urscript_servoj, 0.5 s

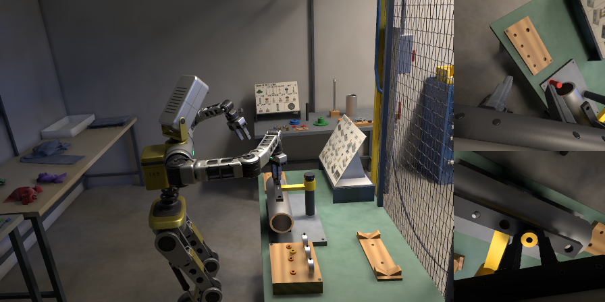R joints 91 12 -85 74 -91 96 -146, 495 -18 1006, 0 -1 -100, -48 88 -1, 26. L joints 107 84 -83 125 -90 91 -101, 392 340 1099, 41 0 -91, 55 -80 25, 56. Torso joints 422. Base. Camera 202 -1639 1775, 4 94 -35, 99 -8 -10
servoj([1.5953, 0.2027, -1.4755, 1.2966, -1.5798, 1.6772, -2.5445]) # right
rq_move(195) # right
servoj([1.8727, 1.4613, -1.4488, 2.1859, -1.5777, 1.5804, -1.7707]) # left
rq_move(125) # left
set_torso([0.422])
set_base([0.000, 0.000, 0.0000])

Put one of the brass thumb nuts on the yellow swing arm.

servoj([1.5921, 0.1992, -1.4739, 1.2919, -1.5791, 1.6791, -1.4967]) # right
rq_move(224) # right
servoj([1.8728, 1.4618, -1.4487, 2.1852, -1.5773, 1.5803, -1.7716]) # left
set_base([0.000, 0.000, -0.0003])
